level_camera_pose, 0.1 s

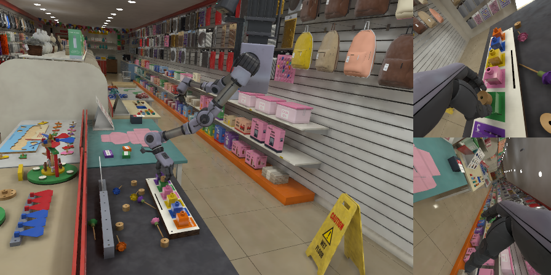R -163 417 2397, 41 82 40, -51 -16 85, 96, tips 15 -12 123, 26 105 124, 5 106 125, -16 106 122, -40 102 103. L -182 652 1362, 0 100 0, -82 0 57, 32, tips 15 -21 124, 22 -68 125, 5 -68 125, -11 -40 66, -27 -38 59. Base. Camera 745, 2 28 96, 100 -8 0
R459604849541582540449484585096t500500500i500500500m500500500r500500500l500500500 L455663591500600500418500557032t500500500i500500500m500500500r500500500l500500500 B500500500

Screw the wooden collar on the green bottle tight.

R460604849 L455663591500600500452500588026t500491498i500502499m500502499
